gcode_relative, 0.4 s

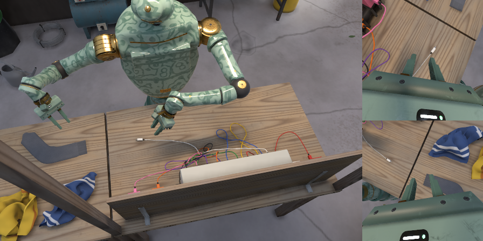R 319 -493 264, 42 30 -86, 57 -82 -1, 34. L 389 -92 173, 13 -54 -83, -97 -24 0, 34. Base. Camera 1003 -79 1320, -48 9 -87, 20 98 -1

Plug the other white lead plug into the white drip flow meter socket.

T2 G91 G1 X-32.1 Y-71.8 Z-65.8 A-0.9 B0.0 C-16.0 S33.7
